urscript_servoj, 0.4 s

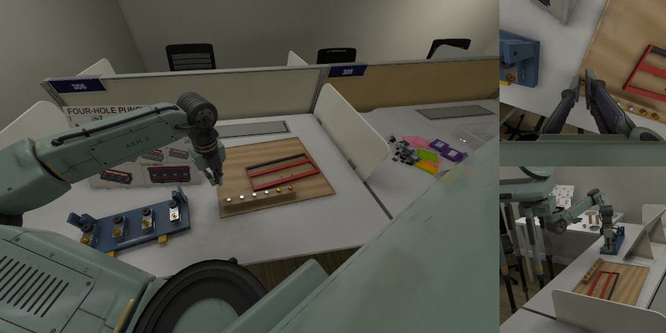R joints -48 107 78 128 -111 -88 95, 568 -122 106, 1 -1 -100, 6 -100 1, 8. Torso joints 565. Base. Head -32 48. Camera 223 -42 543, 57 -36 -74, -53 -85 0
servoj([-0.8370, 1.8726, 1.3595, 2.2320, -1.9302, -1.5395, 1.6631])
rq_move(238)
set_torso([0.565])
set_base([0.000, 0.000, 0.0000])
set_head([-0.5599, 0.8379])

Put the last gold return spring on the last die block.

servoj([-1.1564, 1.8132, 1.2804, 2.3208, -1.9397, -1.6144, 1.8621])
rq_move(255)
set_base([0.000, 0.000, -0.0002])
